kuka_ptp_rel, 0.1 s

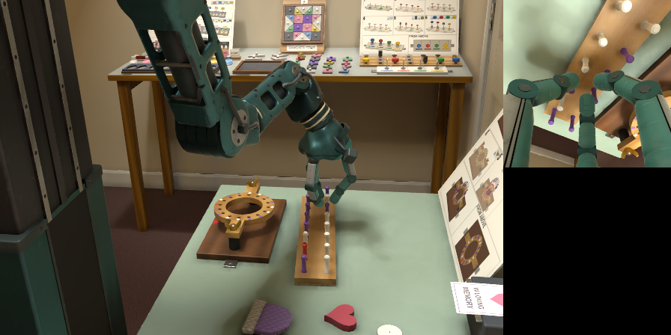R joints -74 16 80 -37 -82 -110, 257 384 82, -1 0 -100, -100 -8 1, 18, tips 0 -19 152, 15 8 152, -14 8 152. Torso joints 805. Base. Camera 336 -643 595, -19 90 -40, 98 19 -5

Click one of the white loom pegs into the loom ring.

PTP_REL {A1 0.13, A2 0.49, A3 -1.33, A4 -0.33, A5 -0.14, A6 0.82}
GRIP(19.8)
